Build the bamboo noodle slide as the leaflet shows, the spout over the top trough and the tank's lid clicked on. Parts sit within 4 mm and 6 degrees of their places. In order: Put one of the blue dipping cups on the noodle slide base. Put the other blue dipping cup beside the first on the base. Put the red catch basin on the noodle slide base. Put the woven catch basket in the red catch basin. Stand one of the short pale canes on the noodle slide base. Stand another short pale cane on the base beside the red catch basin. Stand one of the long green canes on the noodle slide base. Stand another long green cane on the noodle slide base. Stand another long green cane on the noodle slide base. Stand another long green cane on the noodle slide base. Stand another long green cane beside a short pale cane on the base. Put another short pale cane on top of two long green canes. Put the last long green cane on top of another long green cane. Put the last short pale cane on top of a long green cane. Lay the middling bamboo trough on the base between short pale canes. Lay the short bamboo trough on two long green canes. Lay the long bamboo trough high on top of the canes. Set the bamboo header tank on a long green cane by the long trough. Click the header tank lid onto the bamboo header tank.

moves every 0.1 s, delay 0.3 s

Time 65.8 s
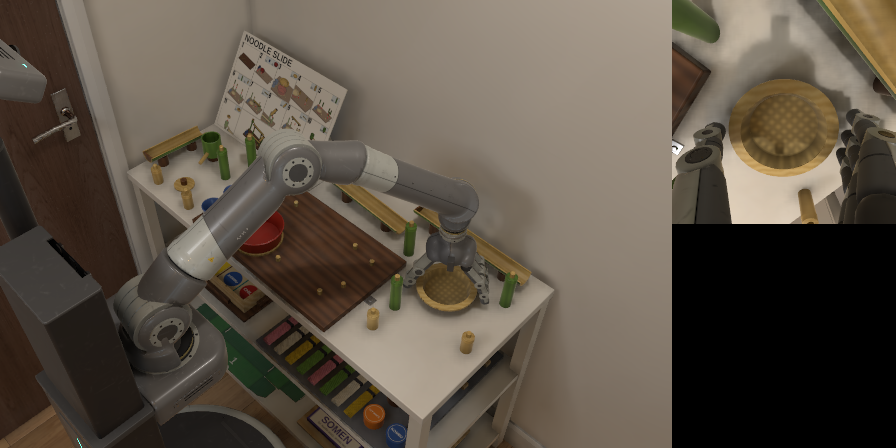C546 R561836525503600500599497485152t500408676i530591678m500591678r470590678e474721505

Ri500488500m500488500r500488500
Rt500509499i500491499m500496499r500495499
Rt500497499m500501500r500497499
Rt500504503i500498501m500493502r500497501
Rt500514504i500494502m500487503r500492502
Rt500526504i500488502m500483502r500487502
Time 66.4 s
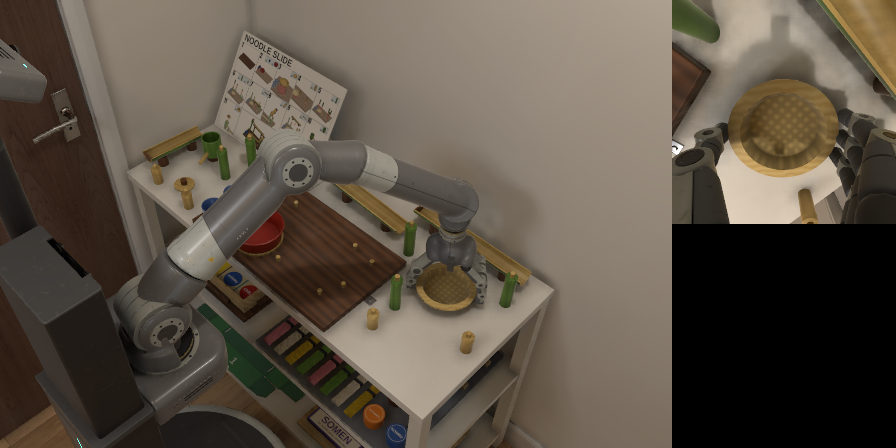C546 R561836525503600500599497485140t500418676i530578678m500581677r470578678e474721505

R500499500t500523503m500484502r500489501
R500495500t500521503i500491501
R500490500t500519503i500492501r500492501
R500484500t500516503i500494501m500487502r500494501
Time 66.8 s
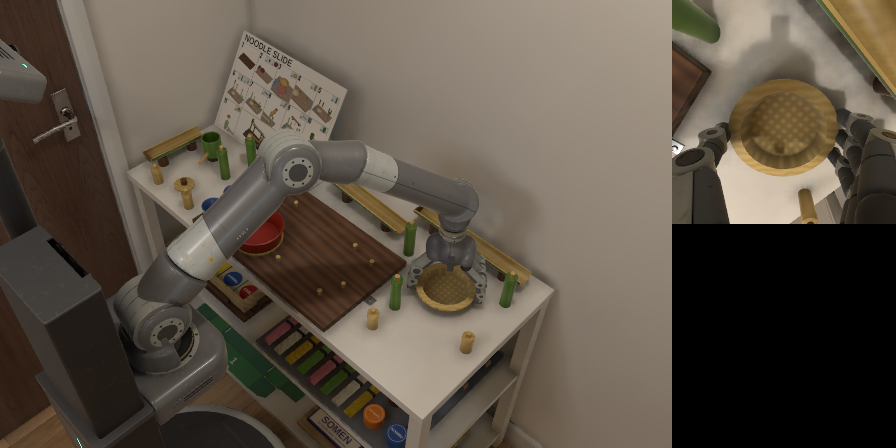C546 R561836525503600500599497485138t500419677i530574679m500580678r470574679e474721505

R499481500t500513503i500496501m500489502r500495501
R500481500t500511502i500497501m500490502r500496501
R500484500t500510502i500498501m500491502r500497501
R500491500499500501500t500508502r500498501
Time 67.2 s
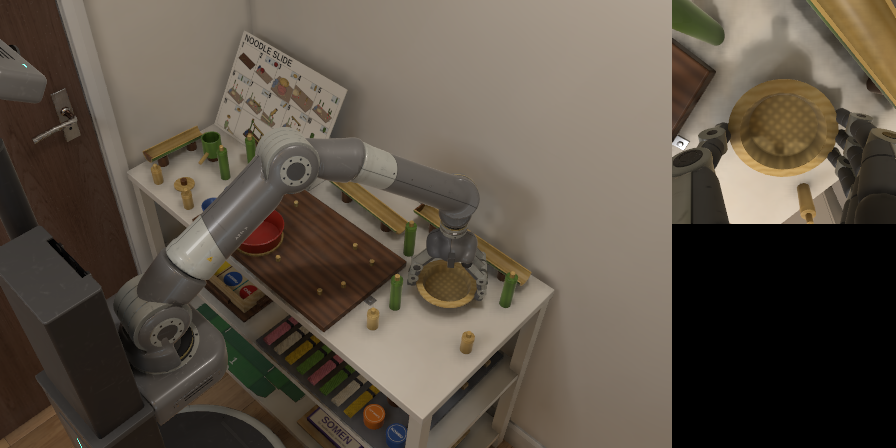C546 R561831525503600500599497485138t500418677i530574679m500579677r470574679e472719504

hold
hold
hold
R500489500t500509502r500497500
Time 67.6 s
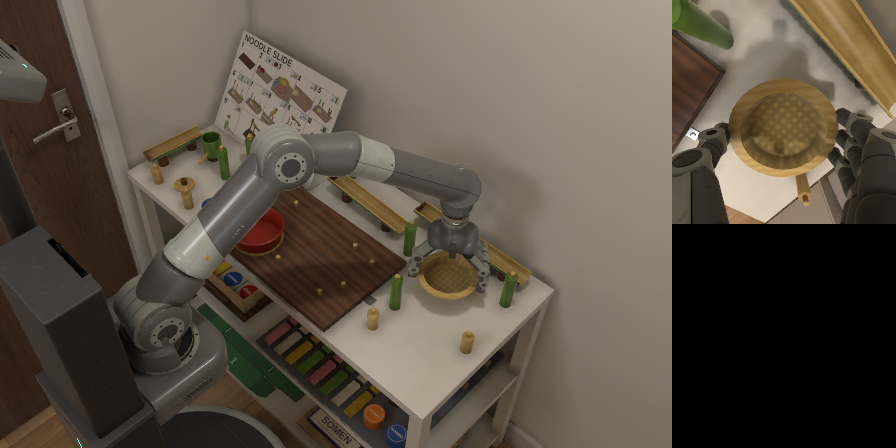C546 R561825524503600500599497485139t500418676i530575679m500580677r470575679e471717503

R499477500m500490502
R495469501t500510502i500497500r500496500
R489469504
R477475509
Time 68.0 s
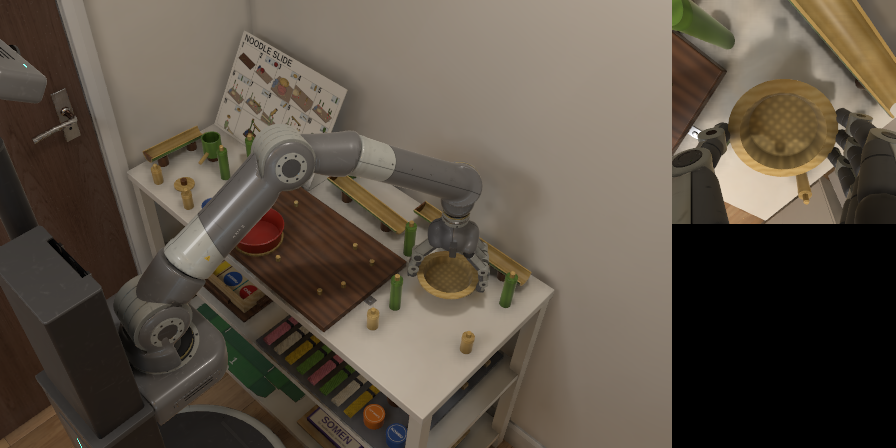C546 R561824525502600499599498485139t500418676i530575679m500580677r470575679e471717503

R466482512500500500500
R457488515t500508502i500498501m500491502r500498501
R452494517t500507502
R450498518
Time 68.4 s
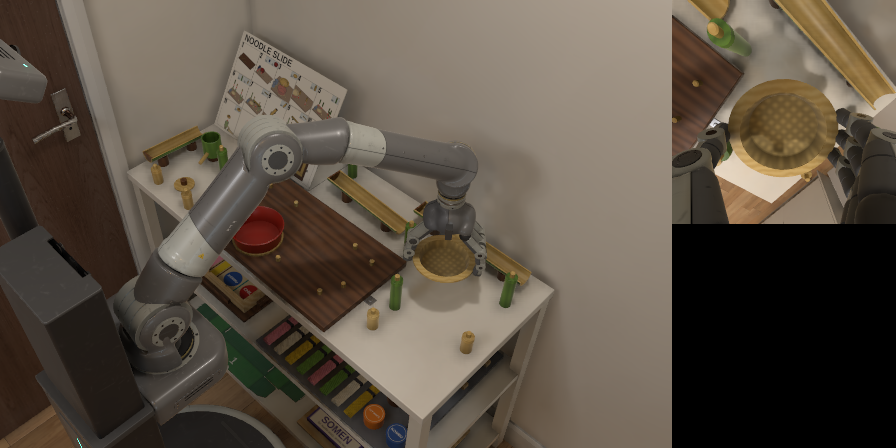C546 R556811527502600500599497485139t500418676i530575679m500580677r470574678e464710502

R450500518i500498500
R451501518t500509502
R451502518i500498500r500497500
R451503518
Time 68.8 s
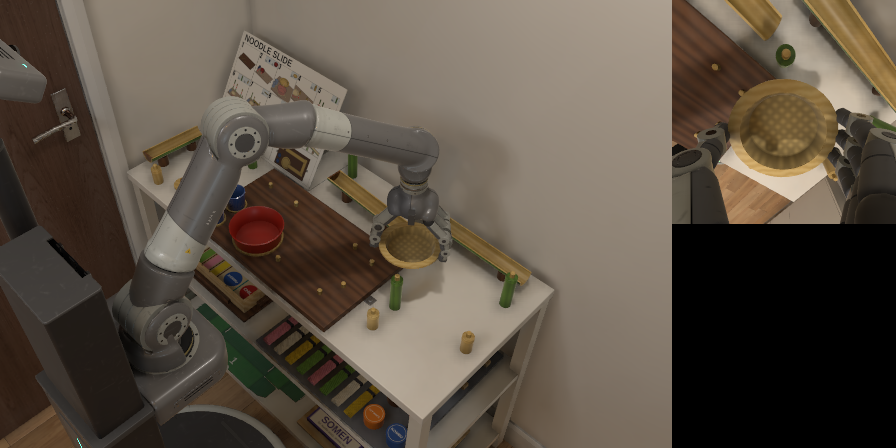C546 R533808535503600500599497485139t500417676i530575679m500580677r470575679e446698501

R451502518m500490502
R451502518
R451502518
R450503518t500508502m500491502r500498501
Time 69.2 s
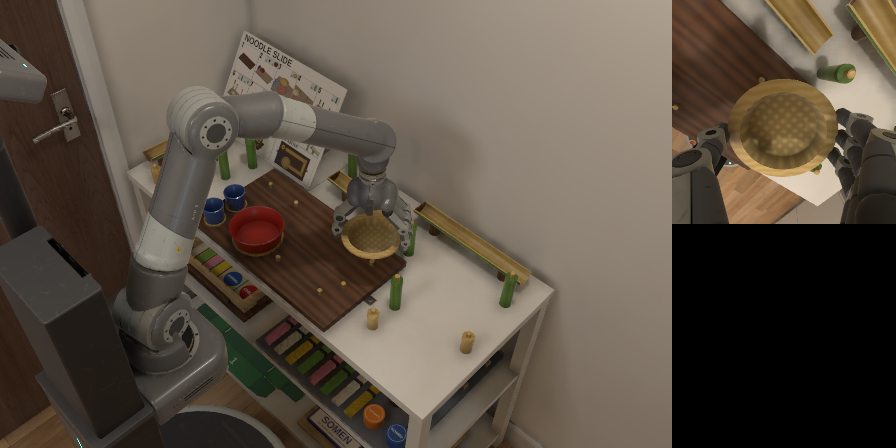C546 R514809543503600500599497485139t500417676i530575679m500580677r470574678e436693499

R450502518t500507502
R451502518
R451503518
R451503518
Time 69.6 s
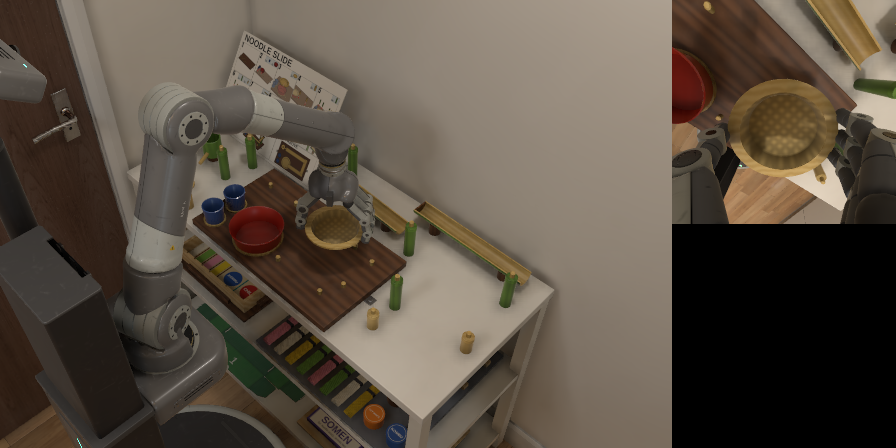C546 R490810552503600500599497485139t500417676i530575679m500580677r470575678e424689495

R451504517t500509502
R452505517
R453507517
R459510515r500497500
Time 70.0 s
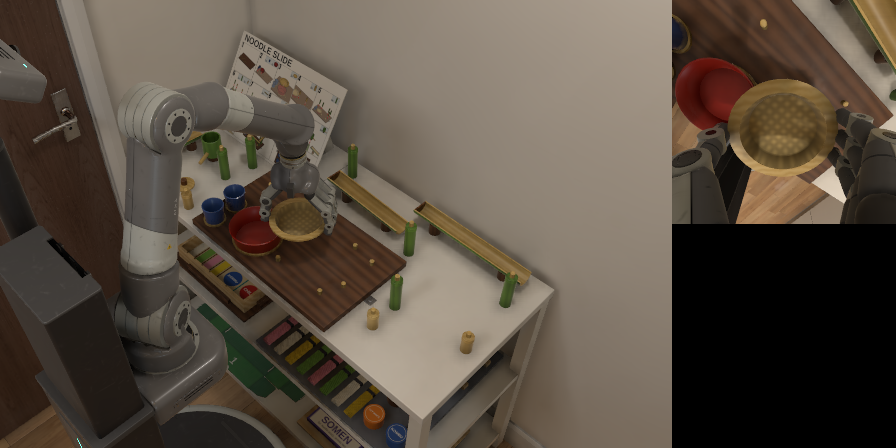C546 R468811561503600499599497485139t500417676i530575679m500579678r470575679e418687494

R468512511
R480512507
R490510504e495503508
R497506501
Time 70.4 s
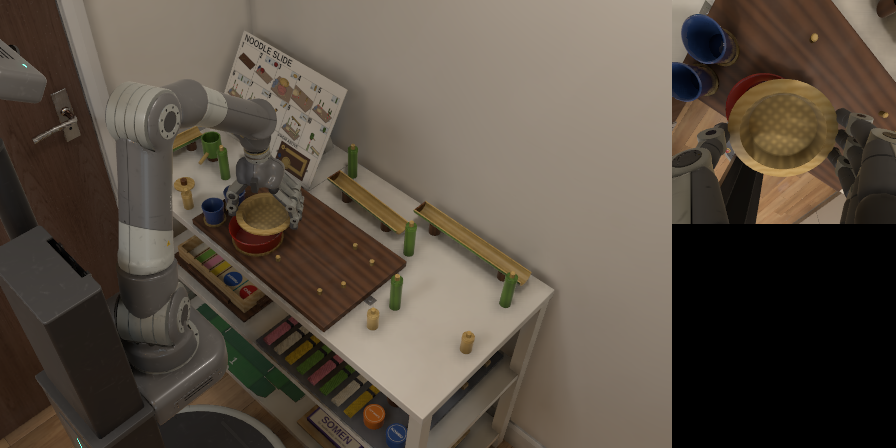C546 R449815568503600499599497485139t500417676i530575679m500580677r470574679e414687496

R499502500t500507502r500498501
hold
hold
R501501500501500500500i500499500
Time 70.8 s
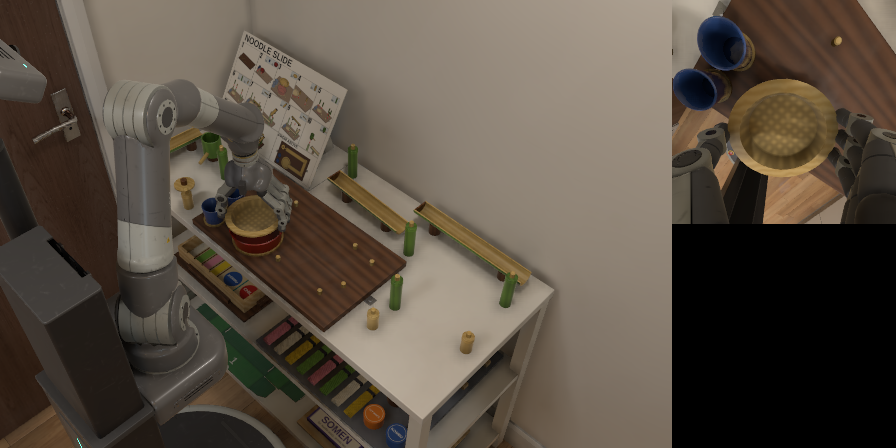C546 R445819569503600499599497485139t500417676i530575679m500580677r470574678e412688499

R502503499
R502506499501500500500t500509502i500498500
R501509500
R500510500
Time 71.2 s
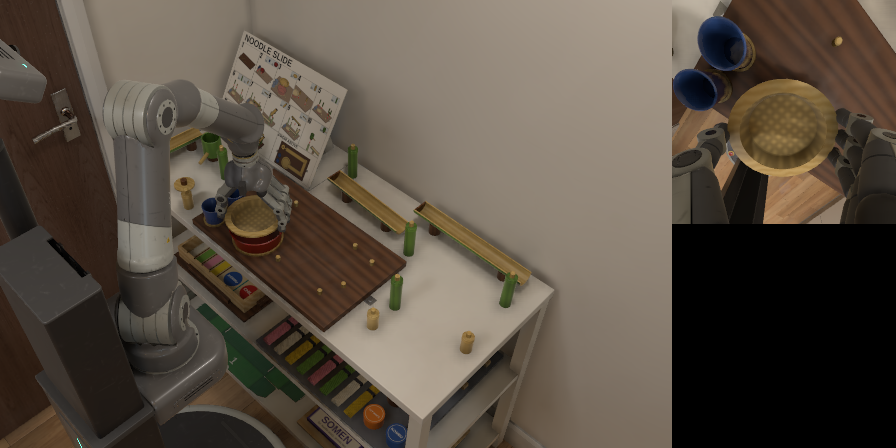C546 R445819569503600500599497485139t500417676i530575679m500579678r470574679e413688498

R500510500i500498501
R500510500
R500509500
R500505500
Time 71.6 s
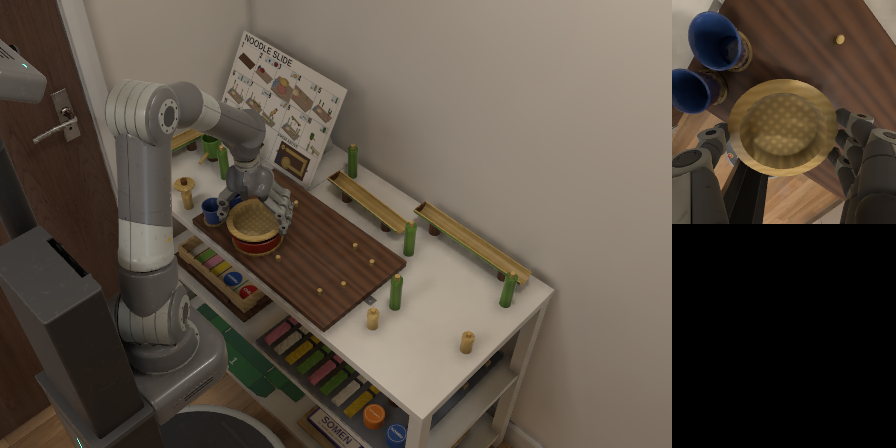C546 R446823569503600501599498485139t500417676i530575678m500579677r470575679e413689500

R500502499
hold
hold
Rt500506501m500493501
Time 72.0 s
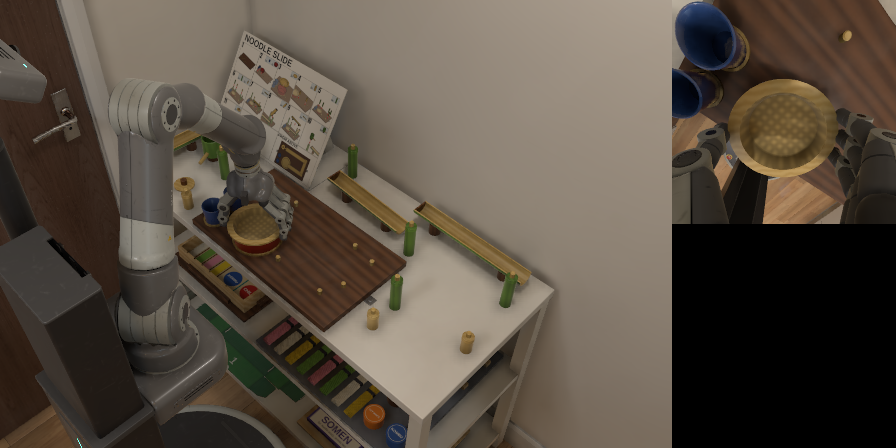C546 R446826569503600501599498485139t500417676i530575679m500580677r470575679e413690503

Rt500502501i500499500m500498501r500499500
R500500500t500499500i500501500m500501500r500501500
Rt500498500i500503500m500502500r500502500
Rt500497500i500504500m500503500r500504500
Rt500496500i500505500m500504500r500505500
Rt500494501i500512500m500504502r500508501
Rt500496501m500504502r500507501
Rt500496500i500507499m500505500r500508499
Rr500506499
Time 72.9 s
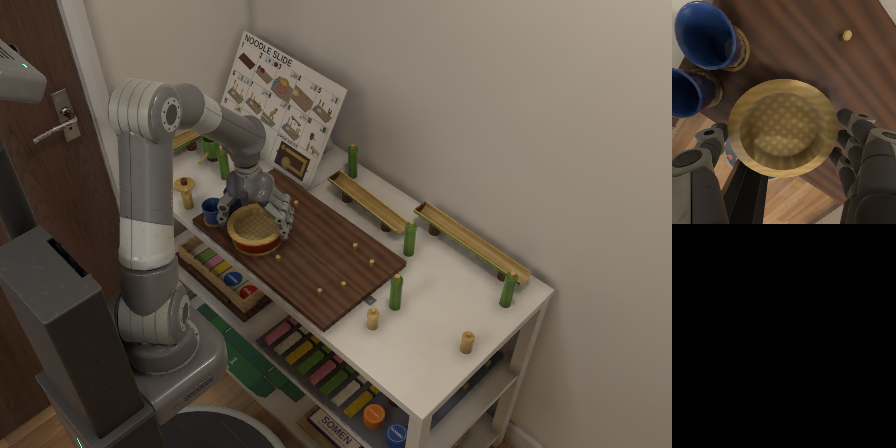C546 R446826569503600501599498485149t500412676i530580679m500585677r470580679e413690503

Ri500501500r500504499
R500496500i500501500m500501500
R500491500
R500486500
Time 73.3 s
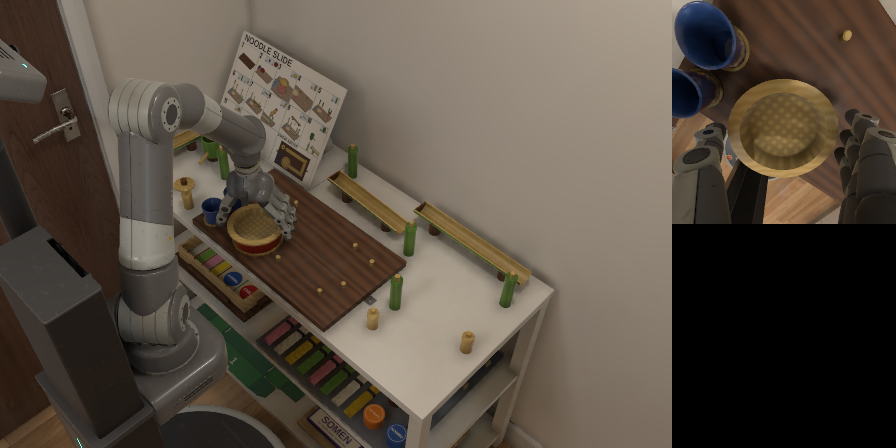C546 R446826569503600501599498485152t500408676i530589678m500589678r470589679e413690503

R500484500
R500489500
hold
hold
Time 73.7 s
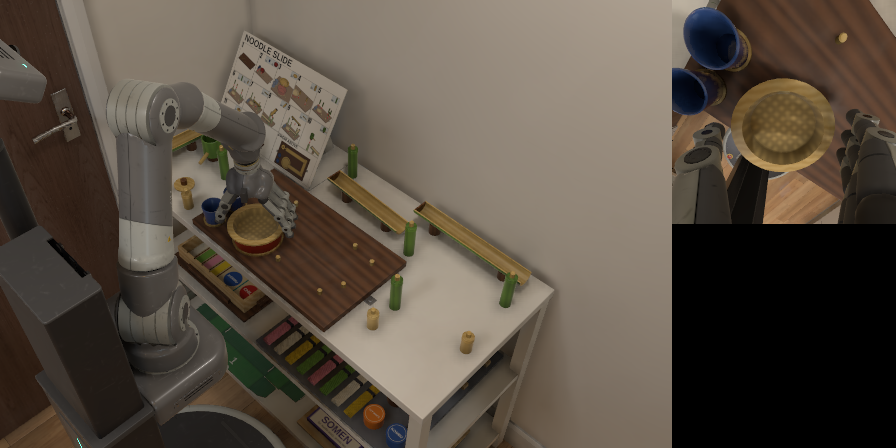C546 R446823569503600501599498484152t500407676i530591678m500591678r470591678e413689500

hold
R494492504499500500500t500509500i500492500m500491500r500492500
R487485509t500512500i500488500m500488500r500488500
R475485517497500499500t500511500i500489500m500489500r500489500
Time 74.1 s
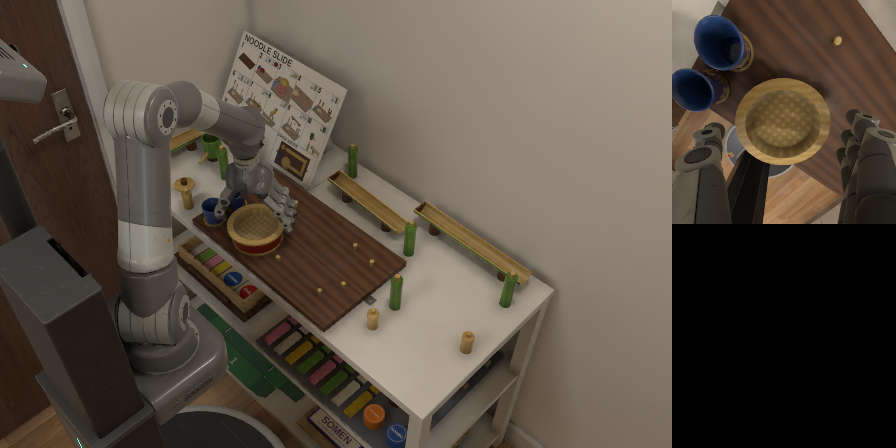C546 R446820569503600501599498485152t500407676i530591678m500591678r470591678e413688498

R466490524496500499500t500509499i500490499m500489499r500490499
R459496529495500499500t500507500i500489500m500489500r500489500
R456499530495500499500t500507500i500489500m500489500r500489500
R455501530495499499500t500507500i500488500m500488500r500489500
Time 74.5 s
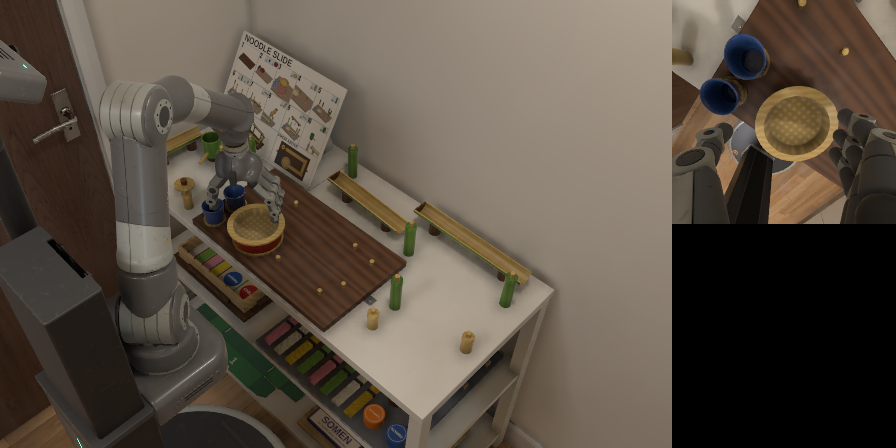C546 R436814576503600497599496485133t500420676i530577678m500576678r470577678e410689501

R455503530495499500500t500507500i500489500m500488500r500489500
R455505530496500500500t500507499i500489500m500488500r500489500
R457506530496500499500t500508499i500488500m500488500r500489500
R461507527496500499500t500509499i500488500m500488500r500488500
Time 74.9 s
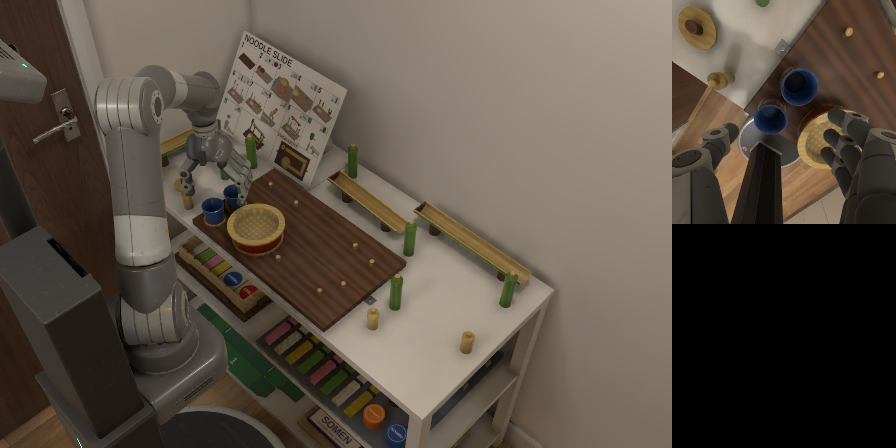C546 R419814588505599490599494486113t500427677i530564678m500563678r470564678e405693510

R467509522497499500500t500510500i500488500m500488500r500488500
R477510515498500500500t500511500i500488500m500488500r500488500
R487510509499500500500t500511500i500488500m500488500r500488500
R495506504t500511500i500488500m500488500r500488500
